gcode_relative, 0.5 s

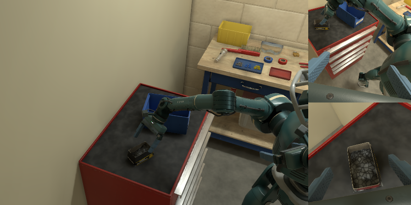R 576 -399 92, 62 17 -76, 26 -97 -1, 106. L 292 69 418, -4 -78 -62, -100 5 -1, 110. Camera 913 518 1153, -30 -71 -64, -93 37 2

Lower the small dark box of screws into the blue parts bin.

T1 G91 G1 X8.5 Y0.7 Z-28.6 A0.1 B-0.2 C0.1 S102.7
